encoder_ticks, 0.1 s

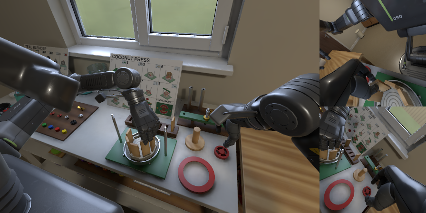R joints 119 81 -68 127 -81 83 -156, 415 -285 958, 0 0 -100, 90 44 0, 21, tips 15 22 124, 15 72 125, 6 43 74, -10 40 66, -21 39 60. L joints 107 21 -81 100 125 -74 -52, 389 -45 869, -3 -4 -100, 63 77 -5, 0, tips 15 -35 124, 16 -54 126, 7 -44 66, -10 -42 59, -22 -40 53. Torso joints 127. Base. Camera 113 -221 1288, 71 29 -64, 35 -94 -4
3398,2970,1275,3493,1131,2987,272,21,15,22,124,15,72,125,6,43,74,-10,40,66,-21,39,60,3270,2289,1131,3181,3472,1203,1455,0,15,-35,124,16,-54,126,7,-44,66,-10,-42,59,-22,-40,53,127,0,0,2048

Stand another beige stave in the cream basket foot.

3398,2970,1275,3493,1131,2987,272,21,15,21,125,15,72,126,6,44,74,-10,40,65,-21,39,59,3268,2288,1128,3183,3466,1207,1458,1,16,-42,123,17,-47,124,7,-44,67,-10,-41,60,-21,-40,54,127,0,0,2048
